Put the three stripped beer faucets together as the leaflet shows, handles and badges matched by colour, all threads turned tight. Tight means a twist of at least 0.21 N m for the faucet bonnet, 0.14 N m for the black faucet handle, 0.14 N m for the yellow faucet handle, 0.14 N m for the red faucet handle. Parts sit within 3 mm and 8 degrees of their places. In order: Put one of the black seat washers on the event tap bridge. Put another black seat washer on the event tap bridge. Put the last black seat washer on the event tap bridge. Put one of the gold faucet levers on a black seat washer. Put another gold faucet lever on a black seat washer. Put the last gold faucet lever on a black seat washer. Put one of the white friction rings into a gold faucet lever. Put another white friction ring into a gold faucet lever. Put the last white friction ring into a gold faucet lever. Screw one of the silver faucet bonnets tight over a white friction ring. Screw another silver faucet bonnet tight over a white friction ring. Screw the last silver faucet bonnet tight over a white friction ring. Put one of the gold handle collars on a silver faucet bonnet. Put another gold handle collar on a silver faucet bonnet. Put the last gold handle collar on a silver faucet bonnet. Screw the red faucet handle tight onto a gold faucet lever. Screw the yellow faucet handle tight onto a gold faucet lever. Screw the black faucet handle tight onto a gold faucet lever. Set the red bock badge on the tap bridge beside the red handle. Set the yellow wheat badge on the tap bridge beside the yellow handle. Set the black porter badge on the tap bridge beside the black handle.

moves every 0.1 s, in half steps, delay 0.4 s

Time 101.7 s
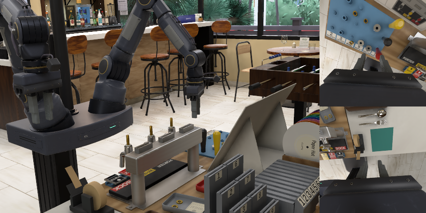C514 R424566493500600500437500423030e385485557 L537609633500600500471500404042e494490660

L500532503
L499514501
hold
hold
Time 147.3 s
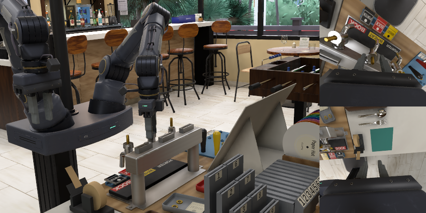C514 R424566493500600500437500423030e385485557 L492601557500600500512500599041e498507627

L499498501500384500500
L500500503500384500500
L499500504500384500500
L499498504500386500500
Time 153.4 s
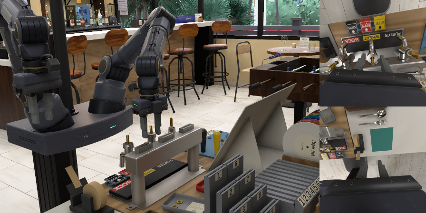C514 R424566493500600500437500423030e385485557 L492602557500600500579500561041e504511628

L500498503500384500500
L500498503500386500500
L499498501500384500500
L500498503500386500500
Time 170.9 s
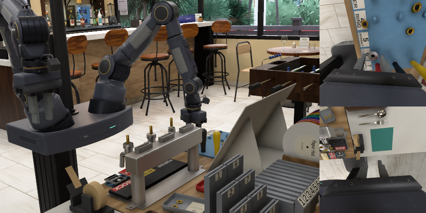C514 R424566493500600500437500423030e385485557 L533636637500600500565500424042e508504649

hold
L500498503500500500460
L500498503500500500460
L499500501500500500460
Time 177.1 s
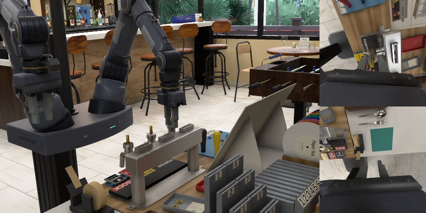C514 R424566493500600500437500423030e385485557 L510601579500600500544500410030e480492632

L499502504500614500500
L499502504500614500500
L499502504500614500500
L500502506500614500500
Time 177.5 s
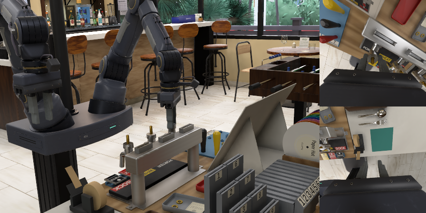C514 R424566493500600500437500423030e385485557 L510601578500600500463500407030e488494636

L500502506501612499500
L500502506501612499500e535520515
L500502506500614500500
L500502506500612500500
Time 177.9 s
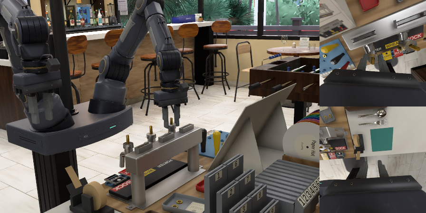C514 R424566493500600500437500423030e385485557 L510601578500600500406500466030e494496640

L500502506500614500500
L500502506499610499500
L500502506499610499500
L502502504500614500500
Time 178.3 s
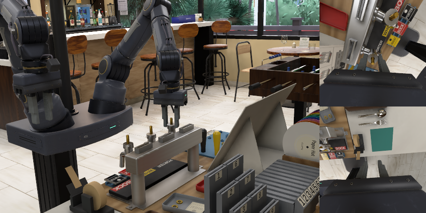C514 R424566493500600500437500423030e385485557 L509601578500600500418500557030e503500644

L502502504500614500500
L502502504499614499500
L502502504500606500511
L502502504500568500500
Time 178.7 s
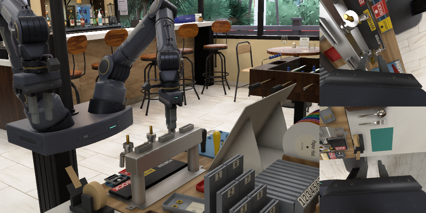C514 R424566493500600500437500423030e385485557 L509601578500600500476500597030e506503647

hold
hold
hold
hold
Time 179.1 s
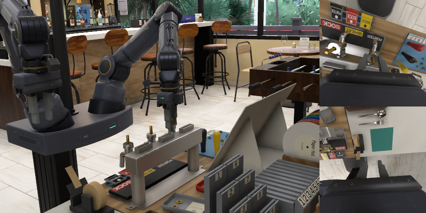C514 R424566493500600500437500423030e385485557 L509601579500600500560500580030e512508649

L499498501
hold
L497498500
hold
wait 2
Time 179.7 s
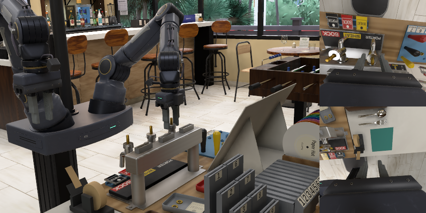C514 R424566493500600500437500423030e385485557 L509601579500600500564500577041e512508649

L499498501500452500500
L499498501500404500500
L499498501500386500500
L500500503500384500500
L500498503500386500500
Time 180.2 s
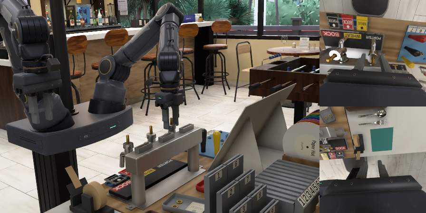C514 R424566493500600500437500423030e385485557 L509601578500600500564500577041e512508649

L499498501500384500500
L499498501500386500500
L501498501500384500500
L500498503500384500500e479488487
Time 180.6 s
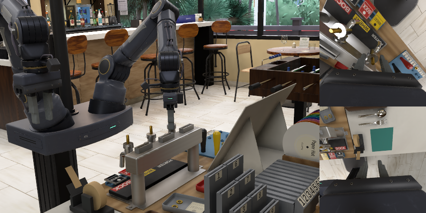C514 R424566493500600500437500423030e385485557 L509601578500600500490500600041e507504647

L500498503500384500500
L500500503500386500500
L499498501500384500500
L499498501500384500500
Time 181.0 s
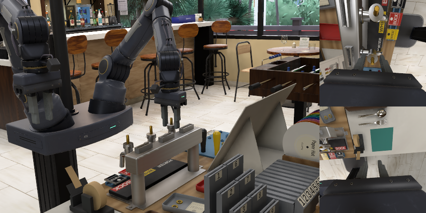C514 R424566493500600500437500423030e385485557 L509601578500600500417500556041e501499644

L500498503500386500500
L500498503500386500500
L500498503500384500500
L497498503500388500500
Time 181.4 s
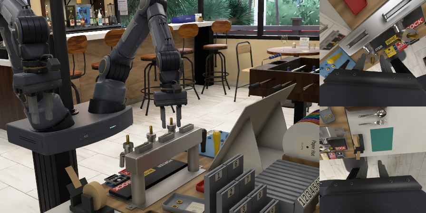C514 R424566493500600500437500423030e385485557 L509601578500600500404500472041e495496641

L497500503500384500500
L500500503500386500500
L500498503500382500500
L500498503500386500500
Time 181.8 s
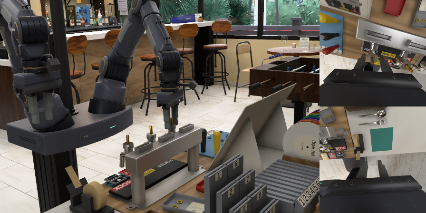C514 R424566493500600500437500423030e385485557 L509601578500600500459500409041e488494637

L499498501499384499500
L499500501499386499500
L499500504500386500500
L500498503500384500500
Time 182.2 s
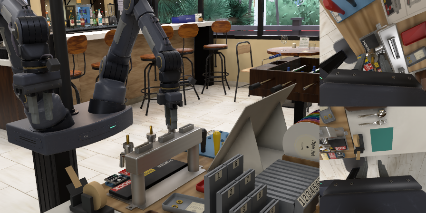C514 R424566493500600500437500423030e385485557 L509601578500600501544501410041e481492632

L499498501500394500460
L499498501500432500460
L500498503500478500460
L502500504500498500460
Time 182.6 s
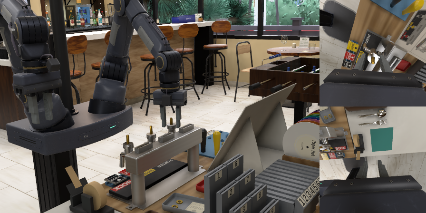C514 R424566493500600500437500423030e385485557 L509601578500600500597500477041e472492627

L497500503
hold
hold
hold
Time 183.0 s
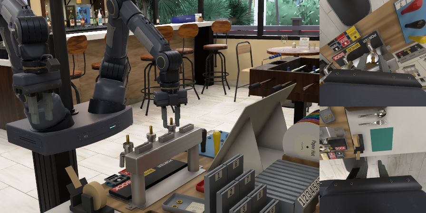C514 R424566493500600500437500423030e385485557 L509601578500600500596500528031e467493623

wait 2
L497500503500548500500
L497500503500598500500
L497500503499616501500e547496531
L497500503499618501500
L497500503500616500500
L497500503500618500500
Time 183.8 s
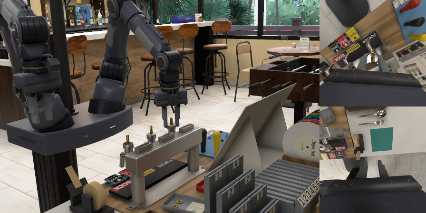C514 R424566493500600500437500423030e385485557 L509601578500600501599500514031e469493624

L497500503500616500500
L497500503499616501500
L499500501500614503500
L499500501501616501500
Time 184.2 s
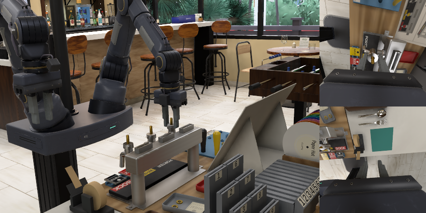C514 R424566493500600500437500423030e385485557 L509601578501600500575500433031e477492630

L499500501500614500500
L499500501500618500500
L499500501500618500500
L499500501500614500500
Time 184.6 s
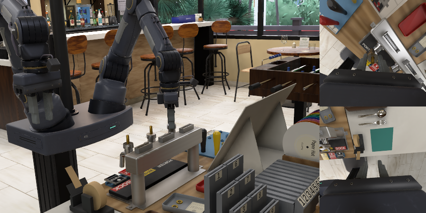C514 R424566493500600500437500423030e385485557 L509601578500600500496500400031e485493635

L499500501500616500500
L499500501500616500500
L499500501500616500500
L499500501500616500500
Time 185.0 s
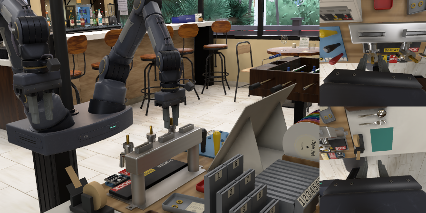C514 R424566493500600500437500423030e385485557 L509601579500600500421500439031e492495639

L497500500500616500500
L497500500499616501500
L496500502499616501500
L496500502500614500500
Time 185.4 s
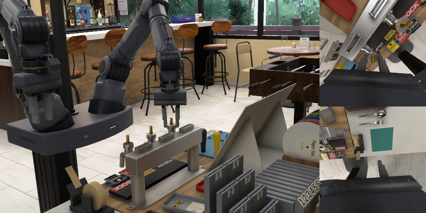C514 R424566493500600500437500423030e385485557 L509601579500600500402500521031e499498642

L496500502500614500500
L496500502500614500500e532528512
L496500502499618501500
L497500503500610503511
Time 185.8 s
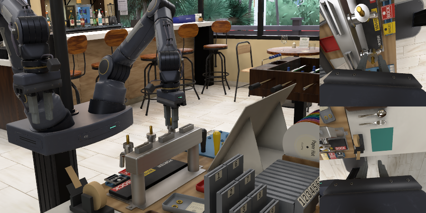C514 R424566493500600500437500423030e385485557 L510601578500600500454500589031e505502646

L497500503501568501500
hold
L497500503500502500500
hold
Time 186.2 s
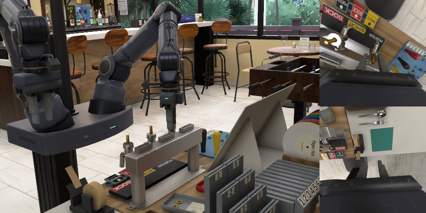C514 R424566493500600500437500423030e385485557 L510601578501600500538500592031e511507649

hold
hold
hold
hold
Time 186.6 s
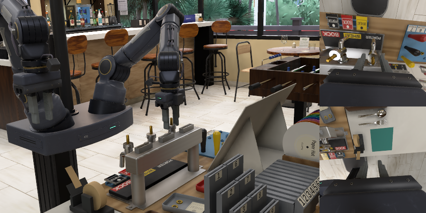C514 R424566493500600500437500423030e385485557 L509601578500600500564500577042e512509649

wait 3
L500498503500452500500
L500498503500402500500
L499498501500386500500
L497500503500386500500
L499498501499384499500
L500498503500384500500
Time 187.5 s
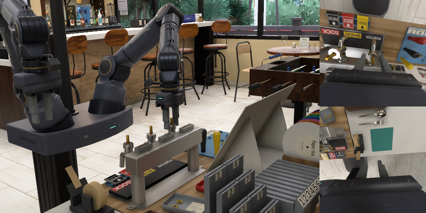C514 R424566493500600500437500423030e385485557 L509601579500600501552499585042e512508649

L500498503500386500500
L499498501500386500500
L499500501500384500500
L499500501500384500500
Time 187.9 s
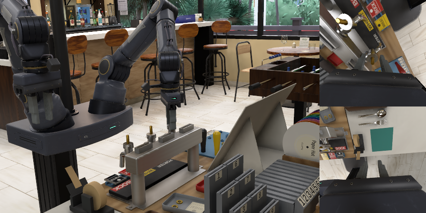C514 R424566493500600500437500423030e385485557 L509601579500600500468500595042e506503646

L500498503500384500500
L500498503500384500500
L499498501500384500500
L499498501500386500500
